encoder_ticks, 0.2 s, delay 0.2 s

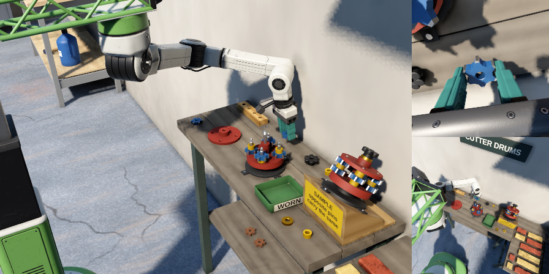R joints -42 73 96 85 -68 -77 -43, 860 -40 58, 14 -1 -99, 5 100 0, 44. Torso joints 512. Base. Camera -23 -1310 990, 34 78 -52, 90 -44 -7
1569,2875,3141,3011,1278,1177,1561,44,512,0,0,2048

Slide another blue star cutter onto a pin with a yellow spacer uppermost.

1468,2930,3137,3209,1236,1126,1592,33,512,0,0,2048
